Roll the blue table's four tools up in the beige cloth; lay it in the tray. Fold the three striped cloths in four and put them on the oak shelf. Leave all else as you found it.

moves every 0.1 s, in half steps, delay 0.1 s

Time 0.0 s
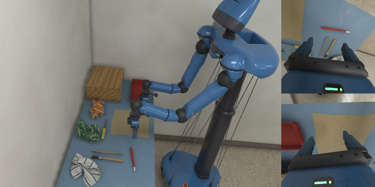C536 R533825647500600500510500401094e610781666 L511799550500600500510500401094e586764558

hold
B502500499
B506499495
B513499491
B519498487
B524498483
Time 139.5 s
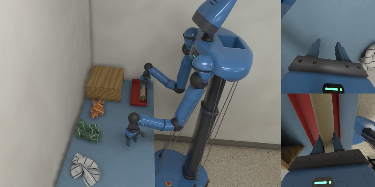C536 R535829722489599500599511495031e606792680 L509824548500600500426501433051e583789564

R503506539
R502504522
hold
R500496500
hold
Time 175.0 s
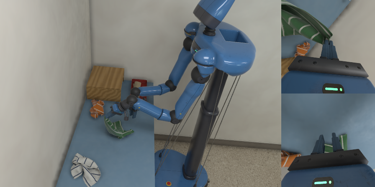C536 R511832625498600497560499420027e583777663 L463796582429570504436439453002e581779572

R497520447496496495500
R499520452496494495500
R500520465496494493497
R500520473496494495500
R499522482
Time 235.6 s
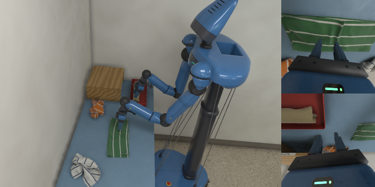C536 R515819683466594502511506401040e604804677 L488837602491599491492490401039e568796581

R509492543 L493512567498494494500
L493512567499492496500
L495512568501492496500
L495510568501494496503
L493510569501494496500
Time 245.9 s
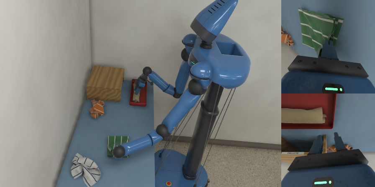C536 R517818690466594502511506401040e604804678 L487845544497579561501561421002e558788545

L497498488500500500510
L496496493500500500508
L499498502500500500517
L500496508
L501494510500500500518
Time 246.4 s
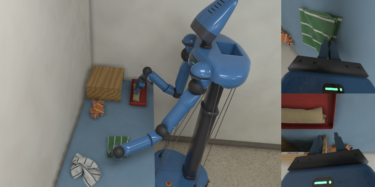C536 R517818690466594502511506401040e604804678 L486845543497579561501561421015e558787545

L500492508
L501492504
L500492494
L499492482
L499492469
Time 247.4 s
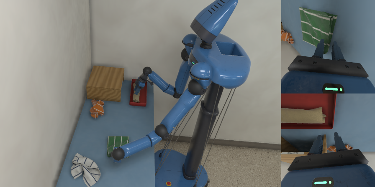C536 R517818690466594502511506401040e604804678 L486842537497579561501561421028e556785541

R498500494 L503496497
R489502464499500498500 L511484482491504505500
R482504430497502497500 L521472467481508512500
R480504416497502497500 L527466463477510515500
R480506416497500497500 L527466465477510515500
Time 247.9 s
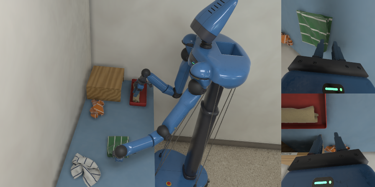C536 R514819680468595501510505401040e602804677 L489838532494584553494553415028e559788542

R478506419496500495500 L524468470477508513500
R479506421496500495500 L523470472479508513500
R477508421496500495500 L524470474479510514500
R477508423 L523472479477510515500
R480508425497502497500 L522474483477510513500
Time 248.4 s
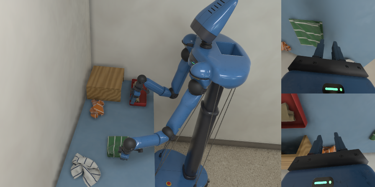C536 R508821658472596500510502401040e594802674 L496829524486593535480532407028e568793546

R480508427496502495500 L521476486477510513500
R480508431496500495500 L519476486477508515500
R480510433497500497500 L519476488479508514500
R480510433497500497500 L519478488479510513500
R481510435497500497503 L519478488477510513500
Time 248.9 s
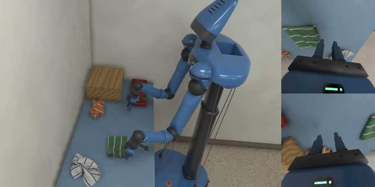C536 R502824638476597498509500400040e584800667 L502822520475596516469507405028e577798551

R481510435497500497500 L518480491477510515500
R481510437497500497500 L515482494479508513500
R479512437497500497500 L509488495488504508500
R480514439 L502496499497502503500
R480514439497502497500 L500500500
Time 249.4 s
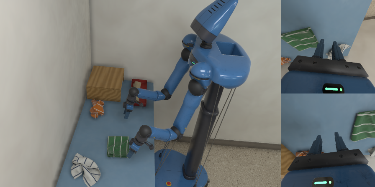C536 R496827620480598496509498400043e576795659 L505818518466594501463488408028e584801556

R481514441
R481514443497500497500
R483514442497500497503
R482514445499500496500
R482516447499500496504
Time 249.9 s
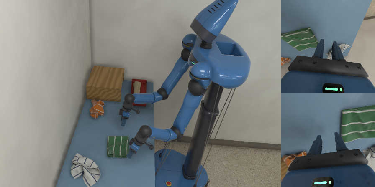C536 R491831603483598495508496400043e568789650 L505818518466594501463488408028e584801556

R483518449
R483518449498500499500
R483518451497500497500
R485516456497500497500
R490510474
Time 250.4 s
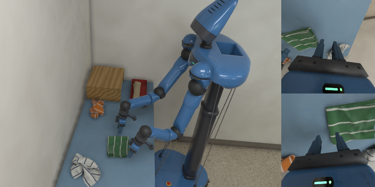C536 R486837589486599493507494400047e560780641 L505818518466594501463488408028e584801556

hold
R500498500
hold
hold
hold
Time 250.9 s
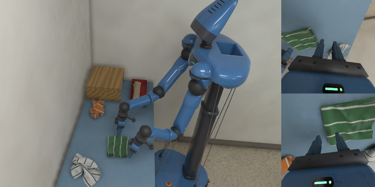C536 R485837587487599493507494400047e558777638 L505818518466594502463488408028e584801556

R503516497500500500497
R504530493500500500495 L500500500
R504532493
R503528495
R502524499
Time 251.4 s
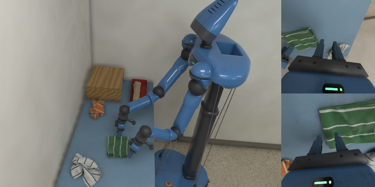C536 R486843586487599493507494400042e558776638 L505818518466594502463488408028e584801556

R500520500
R500516500
R500514500
R500512500
R500508500
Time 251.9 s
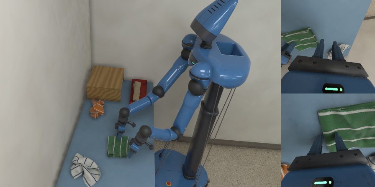C536 R486849585487599493507494400042e557775637 L505818518466594502463488408028e584801556

R500504500
hold
hold
R501500498500500500495
R502500493
R502498491500500500493
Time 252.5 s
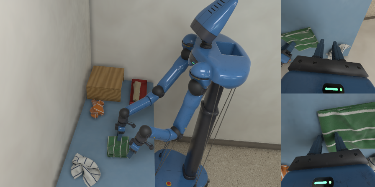C536 R486850585487599493507494400040e557775637 L505818518466594502463488408028e584801556

R502500491500500500493
R500500494
R500498494500500500493
R500500494
R501500496500500500493
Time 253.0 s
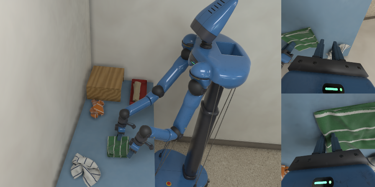C536 R486849583487599493507494400023e556773635 L505818518466594502463488408028e584801556

R501500496
R503500495500500500494
R501500496
R501502498
hold
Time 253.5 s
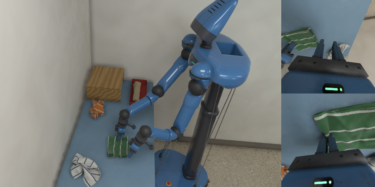C536 R486849582487599493507494400011e555772634 L505818518466594502463488408028e584801556

R499500498500500500496
hold
R499500498
hold
R500500500500500500497
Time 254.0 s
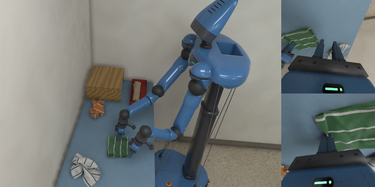C536 R487850581487599493507494400005e555772634 L505818518466594502463488408028e584801556

R500500500
hold
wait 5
R500484500494504500500
R500466500490508501500
R501460504490508501500
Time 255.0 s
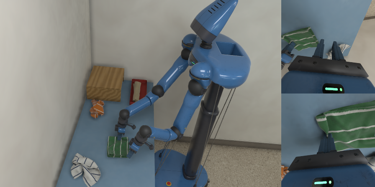C536 R486848581487599491506492401004e556773635 L505818518466594502463488408028e584801556

R501458504489508499500
R499458504487508500500
R498458507487508500500
R498458507489508499500
R500458506489508499500
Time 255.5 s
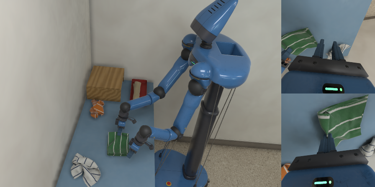C536 R486835583485597480497480402004e560780641 L505818518466594502463488408028e584801556

R498454507488514501500
R497454509487522504500
R495452510487524506500
R495452512487524506500
R494452514487524504500
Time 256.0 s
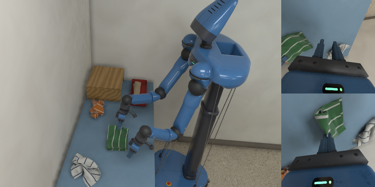C536 R485824585479594473484469406004e563784645 L505818518466594502463488408028e584801556

R494452516488524503500
R492450517487524504500
R492450517487524504500
R494450521487524504500
R492450521487524506500
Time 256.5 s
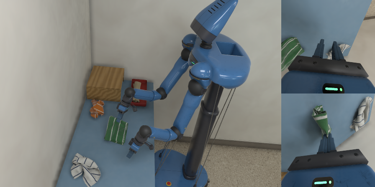C536 R484810589469589467464457417004e565787648 L505818518466594502463488408028e584801556

R492452523487522506500
R493452525488522503500
R491452528489522505500
R488450531492522509500
R488448537493522510500
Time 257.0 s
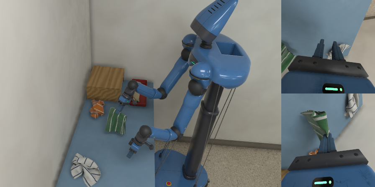C536 R481796596457583465450446432004e566788651 L505818518466594502463488408028e584801556

R487444541493522510500
R484444546492522509500
R483444549492520509500
R482446553495520510500
R483448555495522510500
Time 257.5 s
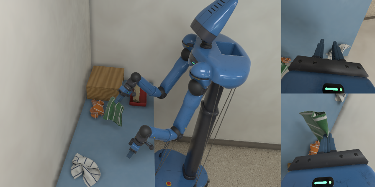C536 R477781608443576470443437448004e565788653 L505818518466594502463488408028e584801556

R483450555492522509500
R481452558492522509500
R483458561493522510500
R481464562493522510500
R481472562493520510500
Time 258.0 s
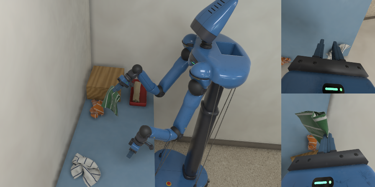C536 R472768624431569478440428464004e562788657 L505818518466594502463488408028e584801556

R483478561495520510500
R483484561496518507500
R483488561498514507500
R481490564500512506500
R480490568500512506500
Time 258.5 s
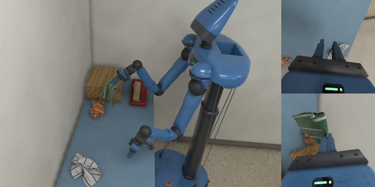C536 R467762641423562487441422478004e561788662 L505818518466594502463488408028e584801556

R481490570498512507500
R482490572498512507500
R480490573500512506500
R478492573500512506500
R478492575498512507500
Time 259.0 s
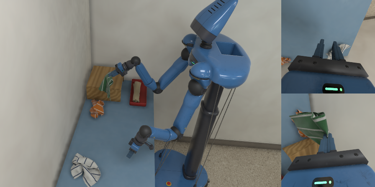C536 R461760661418557496444419485004e559788670 L505818518466594502463488408028e584801556

R478492575498512507500
R480492575500512506500
R480494575500512506500
R478494575500512506500
R478494573500512506500
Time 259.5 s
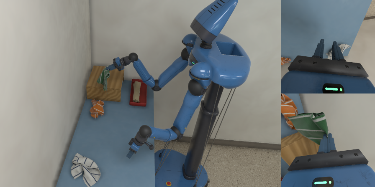C536 R455758682415553505447415492004e558788678 L505818518466594502463488408028e584801556

R480494573498512507500
R479496571498512507500
R480496566500510506500
R479498564499510504500
R481498564499508504500
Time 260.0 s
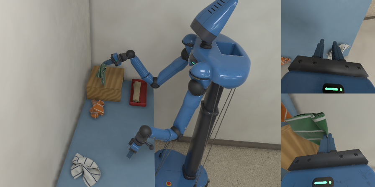C536 R448757703413547514452412499004e555785686 L505818518466594502463488408028e584801556

R481498562
R480498560501502502500
R481500558499502502500
R481500558
R481500558501500504500
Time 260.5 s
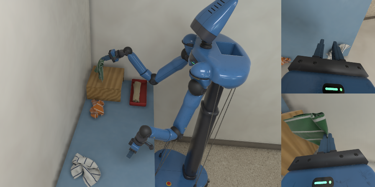C536 R443757719413546516454411501004e553782693 L505818518466594502463488408028e584801556

R481500556501500504500
R481502556
R481502556501502502500
R480502554
R480502554499502504500
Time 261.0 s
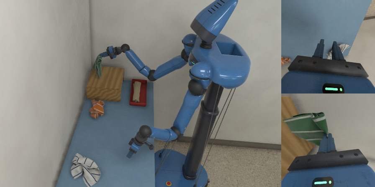C536 R438758735412544517456410501004e550778700 L505818518466594502463488408028e584801556

R480502554
R480504552
R482504551501502502500
R482504551
R482504551501502502500
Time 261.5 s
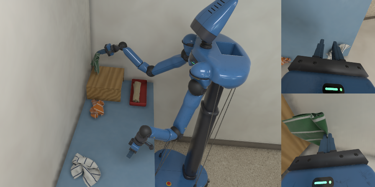C536 R432759749411542518458409502004e547772707 L505818518466594502463488408028e584801556

R481504547
R482506545501502504500
R490504528
hold
hold
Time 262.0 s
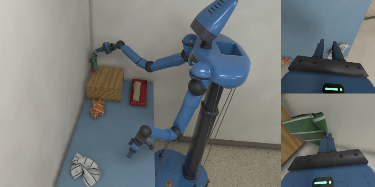C536 R427761762410540519459409502004e545765713 L505818518466594501463488408028e584801556

hold
hold
hold
hold
hold
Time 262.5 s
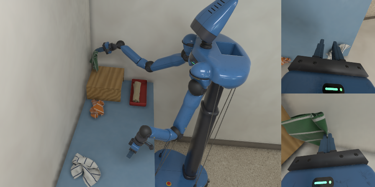C536 R427761761410540519459409502004e545765713 L505818518466594502463488408028e584801556

hold
hold
hold
R500498500498500501500
hold
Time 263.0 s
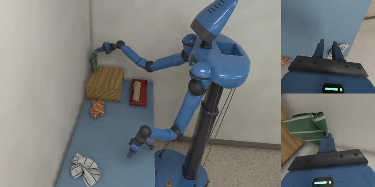C536 R427761761410540519459409502004e545765713 L505818518466594502463488408028e584801556

hold
hold
hold
hold
hold
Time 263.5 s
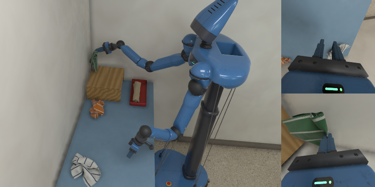C536 R427761761410540519459409502004e545765713 L505818518466594502463488408028e584801556

hold
hold
hold
hold
hold
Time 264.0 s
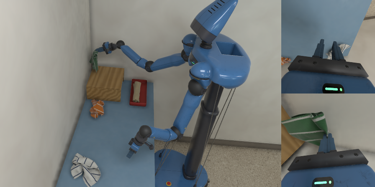C536 R427760761410540519459409502004e545765713 L505818518466594502463488408028e584801556

hold
hold
hold
R502508499
R504518501
R504524501499500498500
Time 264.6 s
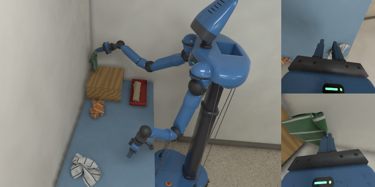C536 R427761761410540519459409502004e545765713 L505818518466594502463488408028e584801556

R507524502
R509524502
R511526501499500498500
R515530500501500496500
R519534501
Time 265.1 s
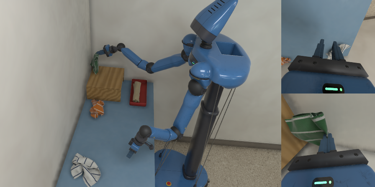C536 R429768762411542519458409502004e547768713 L505818518466594502463488408028e584801556

R525534501499500496500
R529534500499500496500
R529534498501500496500
R529536498501500496500
R529532500499500496500
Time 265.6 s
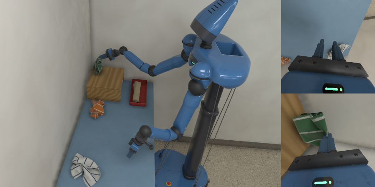C536 R436779762413546519454411502004e554776711 L505818518466594502463488408028e584801556

R529532500499500496500
R531532499498500494500
R531534499498500494500
R531534499501500496500
R531534499501500496500
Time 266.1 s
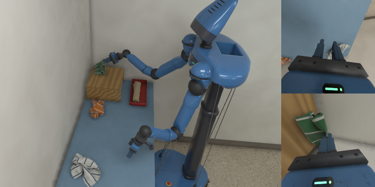C536 R445789761415550519450414503004e560782709 L505818518466594502463488408028e584801556

R533534499499500496500
R533536499499500496500
R531534499499500496500
R531532499499500496500
R531532499500500494500
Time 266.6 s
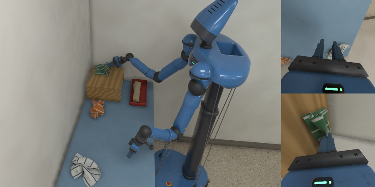C536 R454798761417553518446416503004e567788706 L505818518466594502463488408028e584801556

R529530500
R525526499499500496500
R523522500499500496500
R523522500
R522520498499500498500
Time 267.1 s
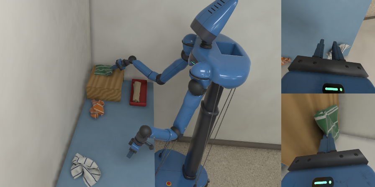C536 R460805761419556518443418503004e571790705 L505818518466594502463488408028e584801556

R520518498499500496500
R516514499
R510508499501500498500
R504504501
hold
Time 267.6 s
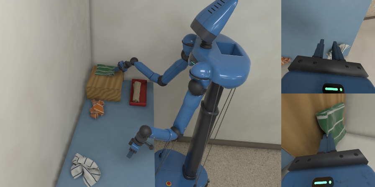C536 R465810761421558518441419502004e574793703 L505818518466594502463488408028e584801556

R500500500
hold
R500498500500500500510
R496494501500500500508
R494490500500500500519
R496490499
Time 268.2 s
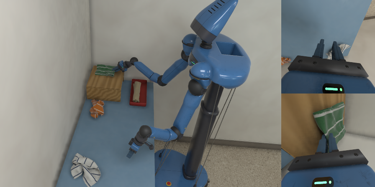C536 R465809761421558518441419502014e574792703 L505818518466594502463488408028e584801556

R498492501500500500520
R498492501
R500494500
R506496498
R514496498
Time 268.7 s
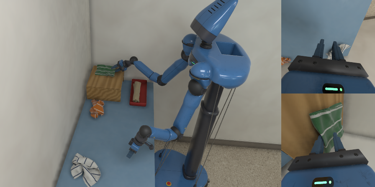C536 R464807761421558518441419502034e573792704 L505818518466594502463488408028e584801556

R525496499
R533498499
R539498499
R537500498
R520500498
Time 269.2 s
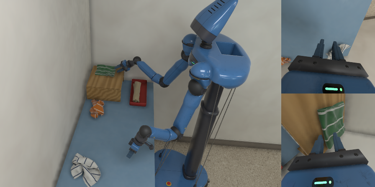C536 R472807760421558518441419502034e578795702 L505818518466594502463488408028e584801556

R506500500
hold
hold
R503482495501498496500
R506466492502494493500
